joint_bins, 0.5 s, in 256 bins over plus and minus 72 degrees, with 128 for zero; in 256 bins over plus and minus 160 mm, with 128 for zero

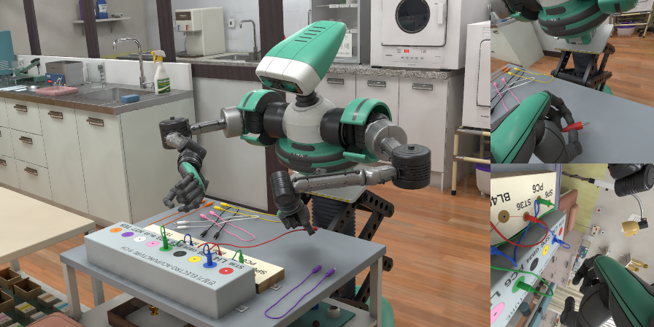R joints 103 35 -83 97 44 -33 -29, 709 11 176, 91 -2 -42, 2 100 -1, 11, tips 17 28 107, 17 66 108, 6 43 74, -10 40 66, -21 39 59. L joints 101 54 -88 98 125 -105 -73, 411 214 57, -32 27 -91, 64 77 0, 1, tips 18 -35 106, 19 -56 108, 7 -45 63, -10 -42 56, -22 -42 51. Torso joints 112. Base. Camera 1573 1043 676, -71 -64 -28, -66 75 -5

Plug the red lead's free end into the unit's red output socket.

127 128 128 128 128 129 128 32 128 128 128 128 128 128 128 128 128 128 128 128 128 128 128 133 141 145 125 131 151 115 0 128 128 128 128 128 127 128 128 128 128 128 128 128 128 128 129 128 128 128
